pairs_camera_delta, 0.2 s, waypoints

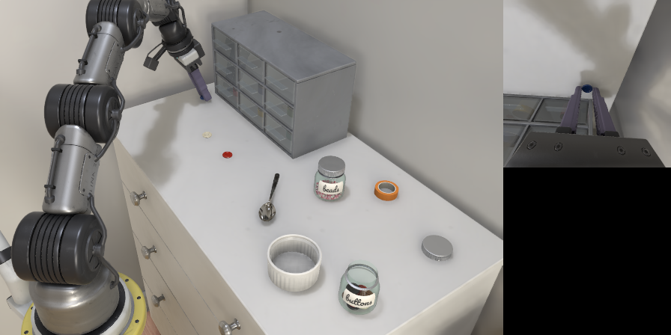R -118 -185 1236, 30 63 72, -51 -53 68, 21. Camera 635, -1 -79 -62

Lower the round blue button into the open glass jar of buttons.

position x=+10 y=+9 z=-38 rotation rx=+0.0 ry=+1.4 rz=+1.1 grip=-5
